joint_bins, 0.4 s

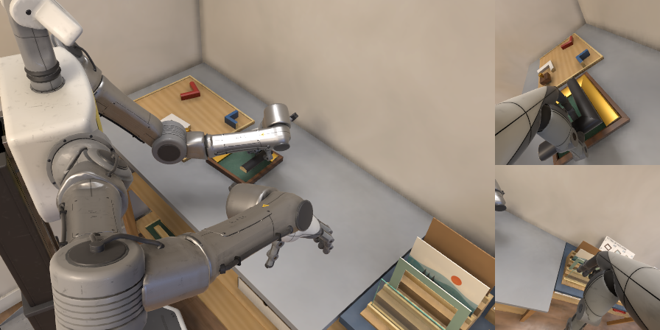R joints 46 121 -57 129 -96 37 -141, 428 -421 376, 0 0 -100, 100 0 0, 104, tips 9 -10 133, 25 112 135, 6 113 135, -11 113 131. L joints 39 -9 -5 60 -22 -113 127, 645 162 68, 8 -16 -98, 38 -91 18, 12, tips 16 -31 123, 18 -71 123, 7 -48 68, -11 -47 60. Torso joints 915. Base. Camera 80 -916 1194, 31 65 -69, 91 -42 1

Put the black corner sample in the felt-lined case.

128 128 127 128 128 127 127 255 128 128 128 128 128 128 128 128 128 128 128 128 127 135 114 123 145 131 139 0 128 128 128 128 128 128 128 128 128 128 128 128 128 128 128 128
